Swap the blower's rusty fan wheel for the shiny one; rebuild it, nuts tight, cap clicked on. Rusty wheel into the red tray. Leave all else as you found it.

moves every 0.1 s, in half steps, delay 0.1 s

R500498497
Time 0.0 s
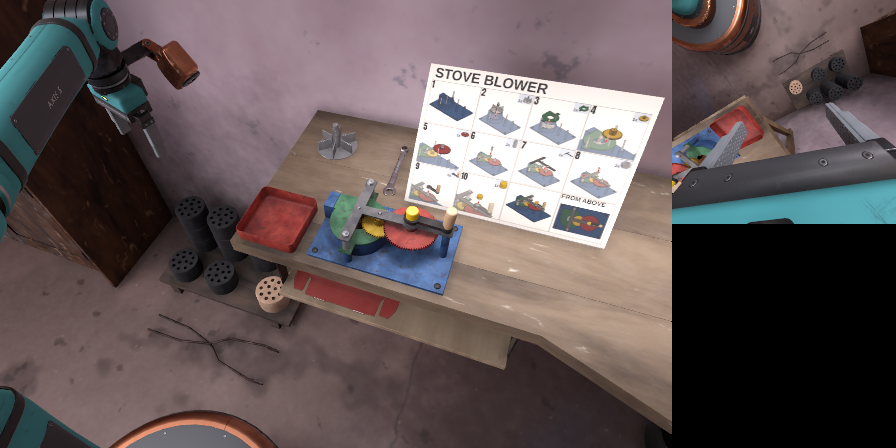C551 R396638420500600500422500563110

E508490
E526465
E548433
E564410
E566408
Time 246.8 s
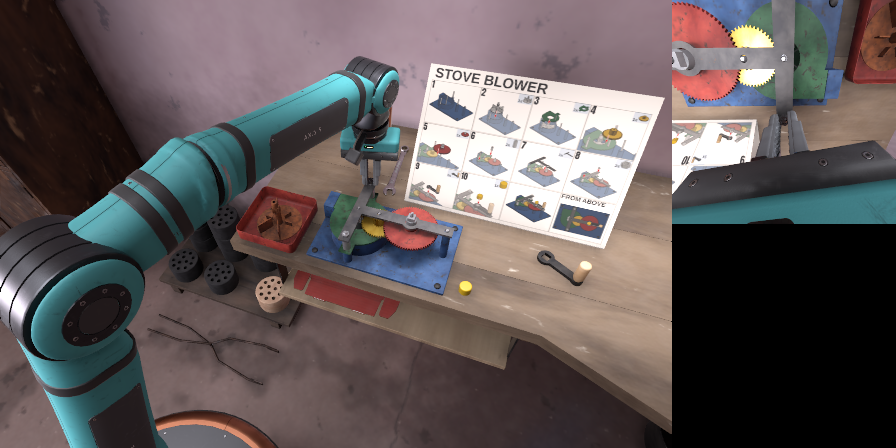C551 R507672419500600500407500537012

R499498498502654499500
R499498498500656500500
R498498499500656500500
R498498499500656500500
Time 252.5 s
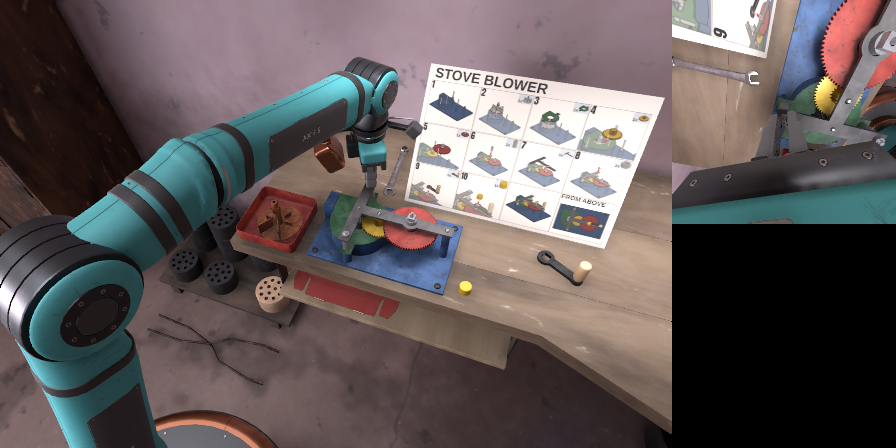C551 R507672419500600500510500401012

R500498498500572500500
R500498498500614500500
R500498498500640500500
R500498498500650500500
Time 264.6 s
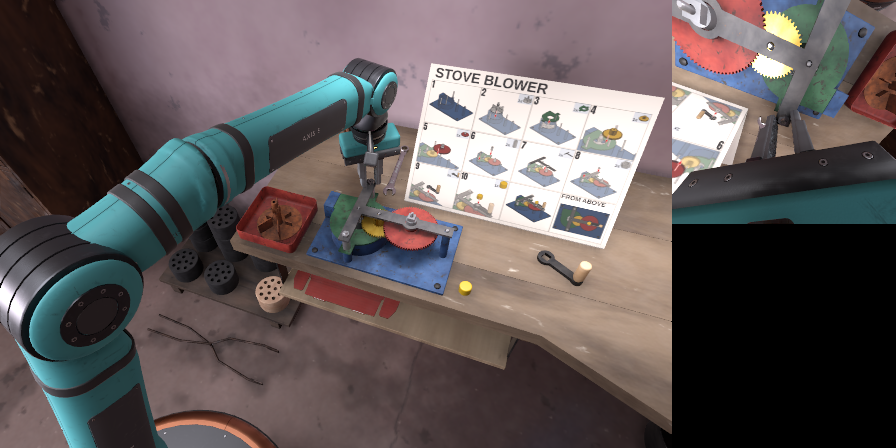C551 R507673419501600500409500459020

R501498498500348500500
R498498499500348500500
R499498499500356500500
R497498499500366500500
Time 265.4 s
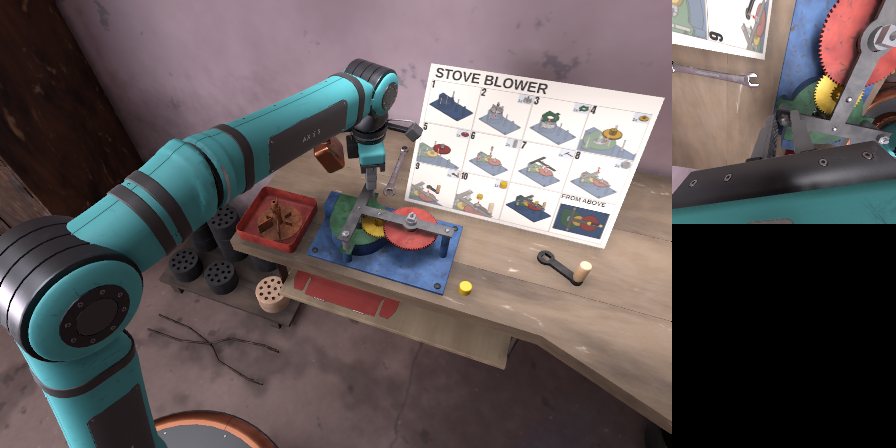C551 R507673419500600500509500400020

hold
hold
R498496500500500500480
hold
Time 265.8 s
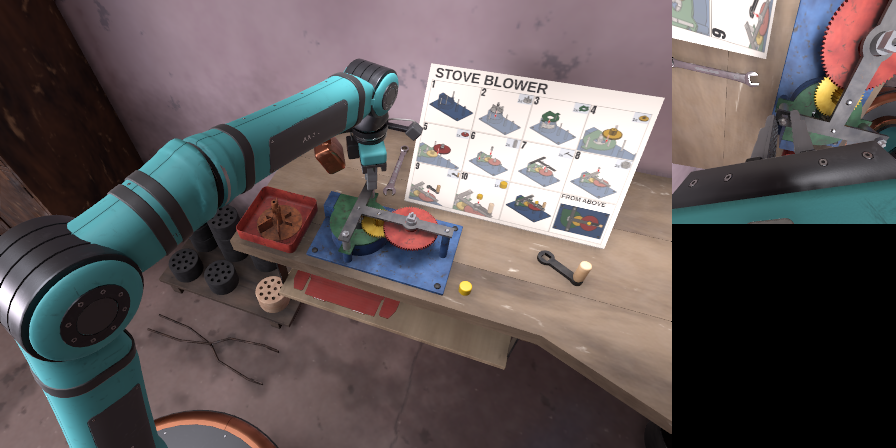C551 R507673419500600500510500401013

hold
hold
R498496498500504500500
R498498498500536500500
R498498498500580500500
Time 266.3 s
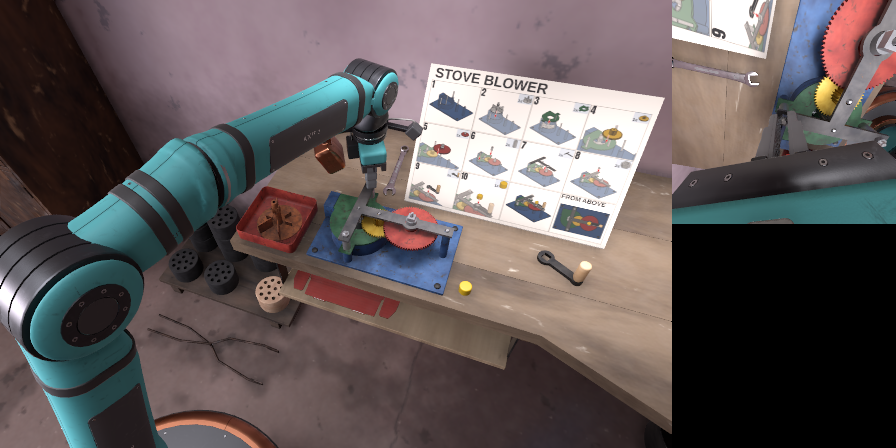C551 R507673419500600500509500400012

R498498498500620500500
R498498498500642500500
R500498498500650500500
R499498498500652500500
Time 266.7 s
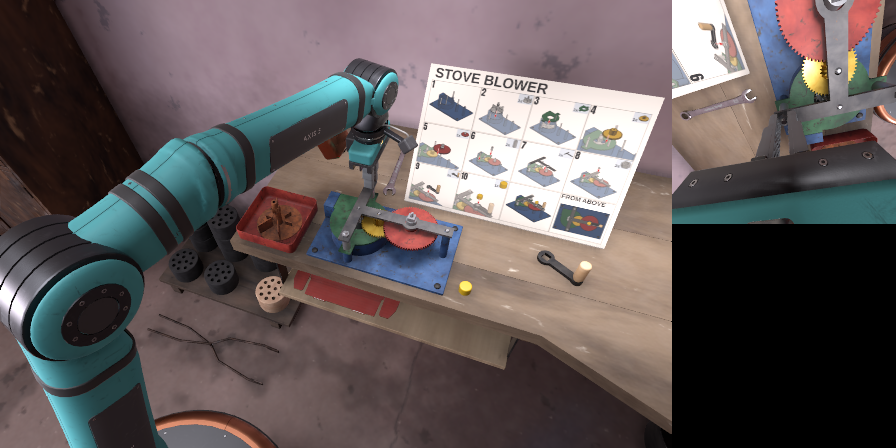C551 R507673419500600500443500418012

R499498498500652500500
R499498499501652499500
R498498499501652498500
R499498497500654500500
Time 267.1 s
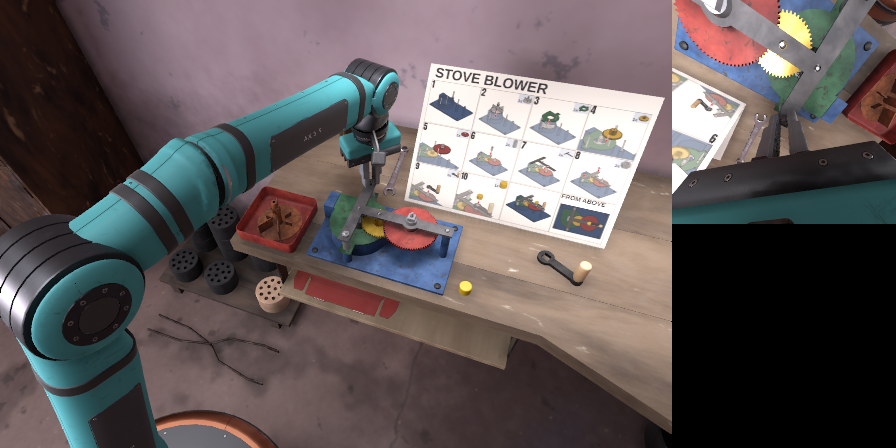C551 R507673419500600500401500484012

R498498498500654500500
R498498498500654500500
R498498499500652500500
R499498498500652500500
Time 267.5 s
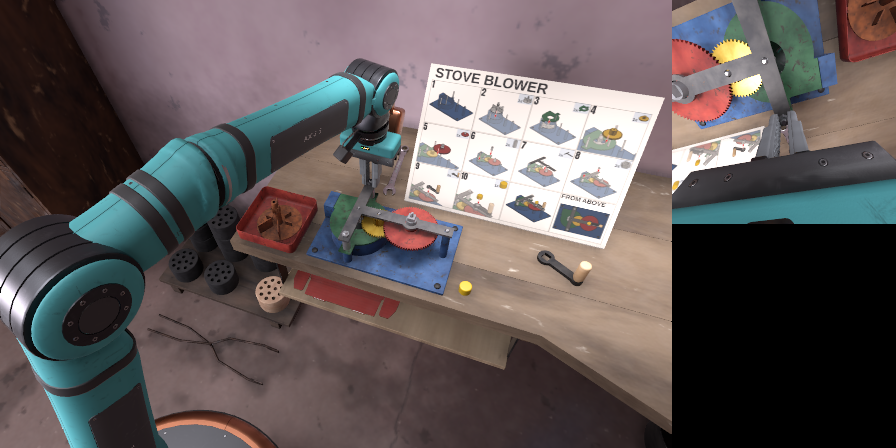C551 R507673419500600500421500561012

R499498498500652500500
R498498499500654500500
R498498499500654500500
R498498499498654499500
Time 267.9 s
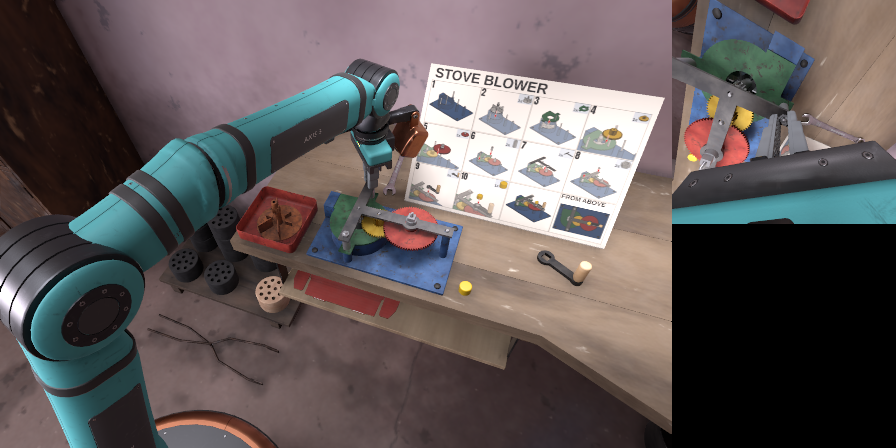C551 R507673419500600500490500599012

R498498498500652500500
R498498498500652500500
R497498499500652500500
R497498499500654500500
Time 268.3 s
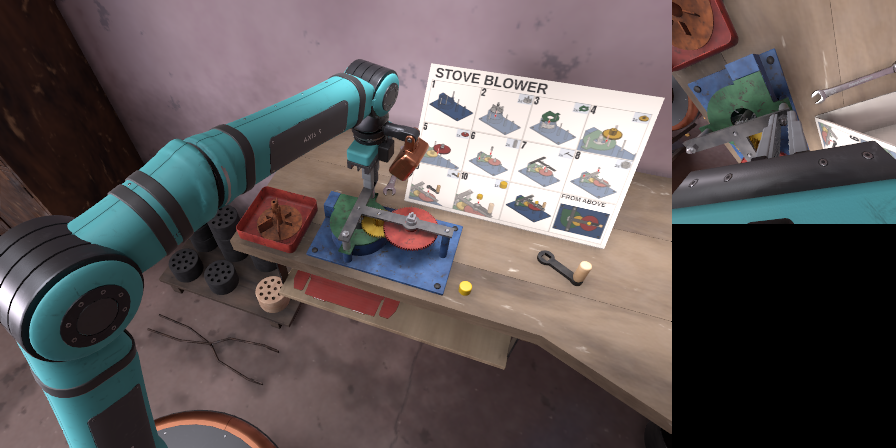C551 R507673419500600501565499576012

R499498498498654501500
R498498499499654502500
R498498499499646502500
R498498499500638500500
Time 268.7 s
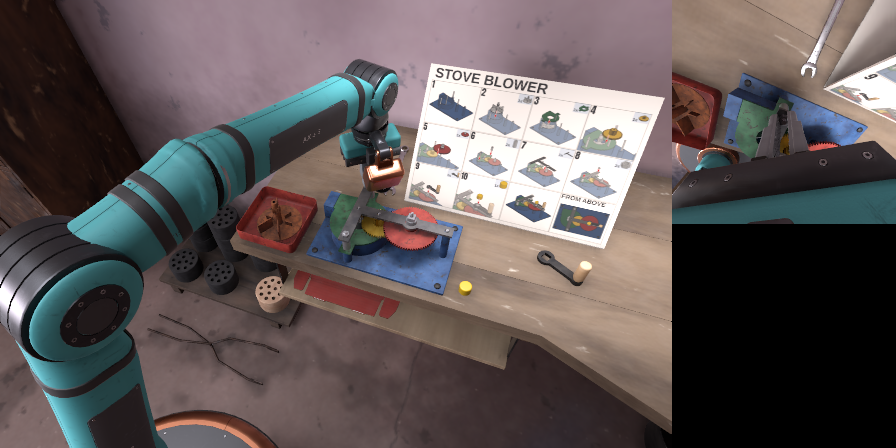C551 R507673419500600500599500515012

R498498500500606500500
R498496498500568500510
R498496499500532500508
hold
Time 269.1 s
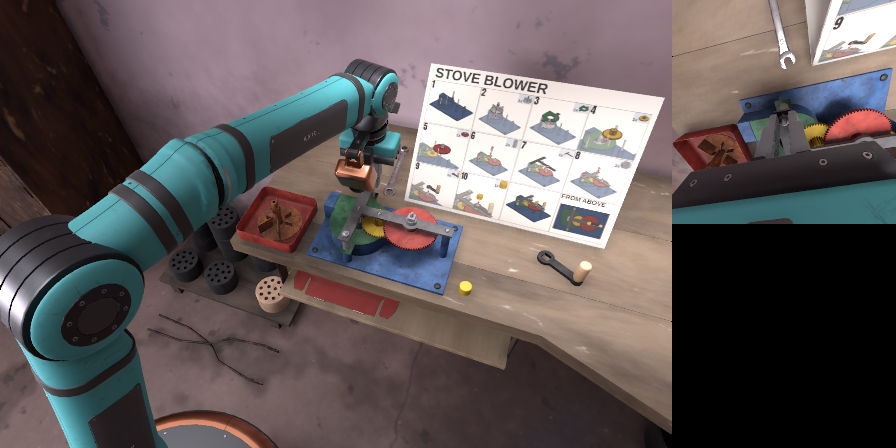C551 R507673419500600500592500460020

R499498498
hold
R499498498500472500500
R499498498500428500500
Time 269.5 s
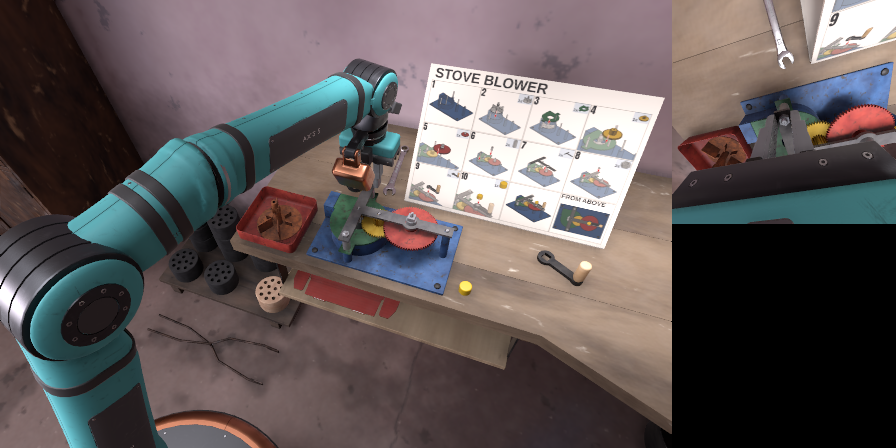C551 R507673419500600500592500461020

R499498498500386500500
R499498498500362500500
R500498498500352500500
R500496500500348500500
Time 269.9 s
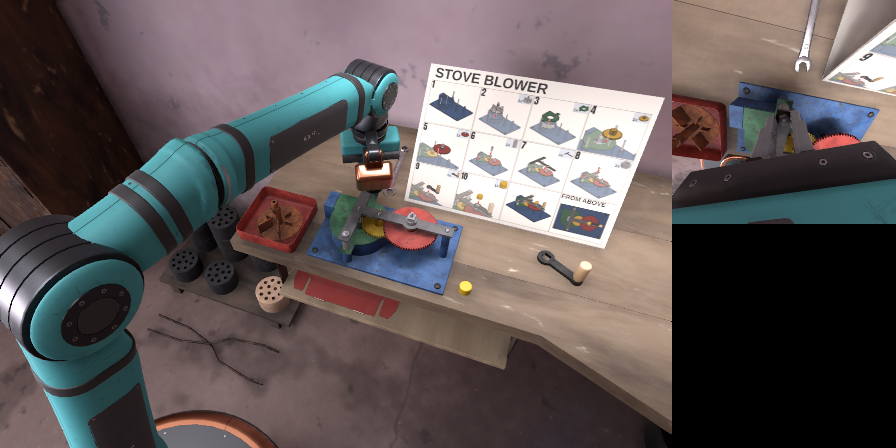C551 R507673419500600500597500523020

R498496500500346500500
R498496499500346500500
R498498499500348500500
R499498498500348500500
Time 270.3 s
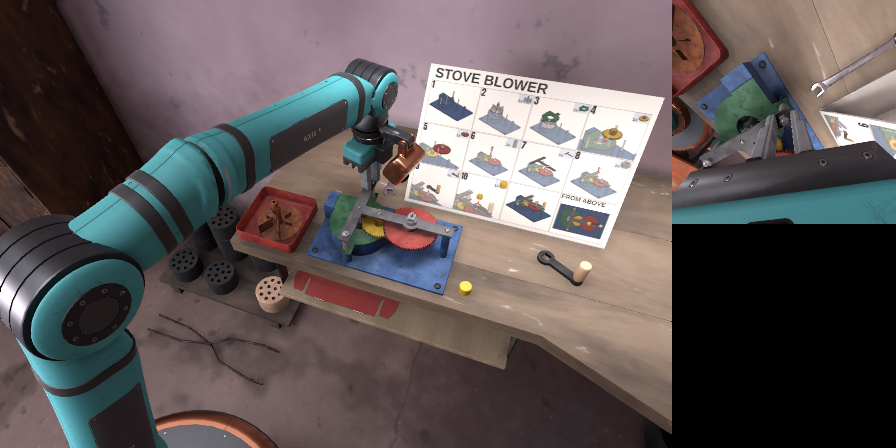C551 R507673419500600500550500587020

R499498498500348500500
R499498498500346500500
R500498498500346500500
R498498498502346500500
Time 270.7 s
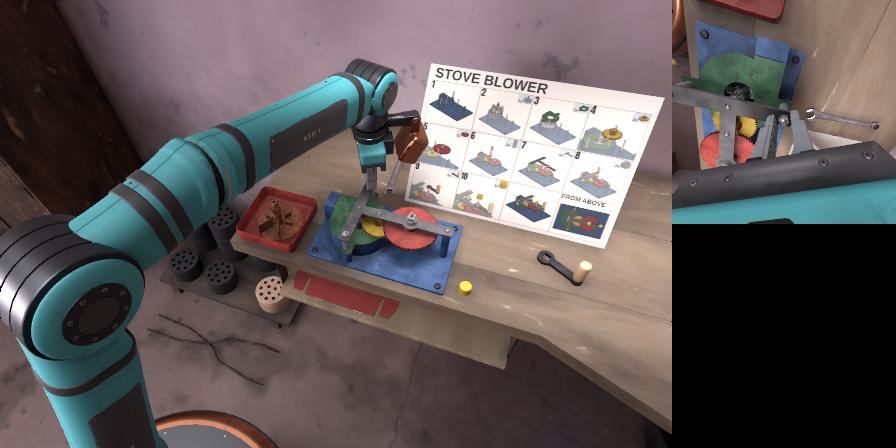C551 R507673419500600499471501596020

R499498498502348501500
R499496497502348501500
R498496499500348500500
R499498498500346500500
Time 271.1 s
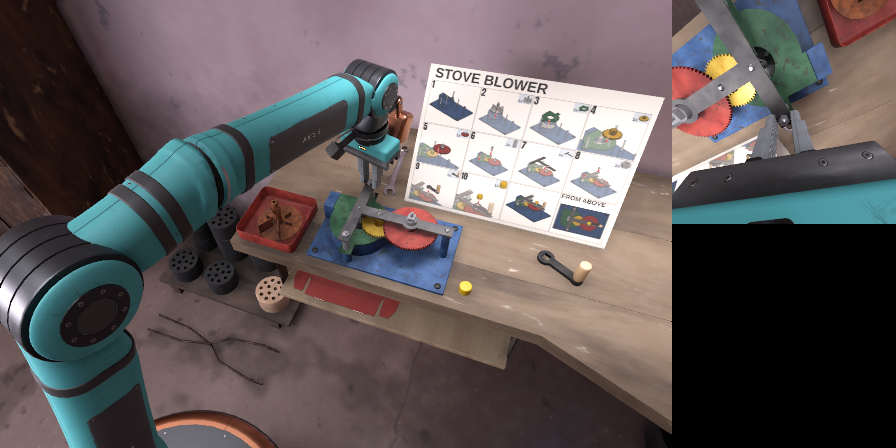C551 R507673419500600500411500545020

R499498498500346500500
R499498498500346500500
R500498498500348500500
R500498500500348500500
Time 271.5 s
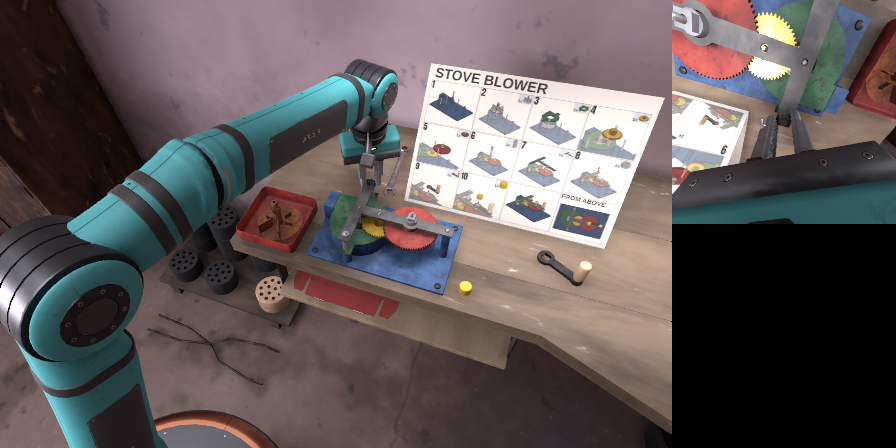C551 R507673419500600500406500466020

R498498499500348500500
R498498499500346500500
R499496499500350500500
R499496498498360501500
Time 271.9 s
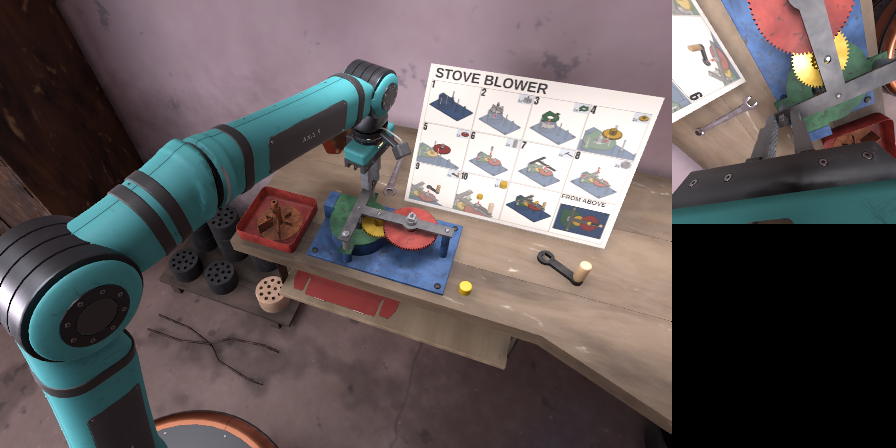C551 R506673419500600501460501408020

R499496498498386501500
R500498498498426500500
R500498498500462500480
hold
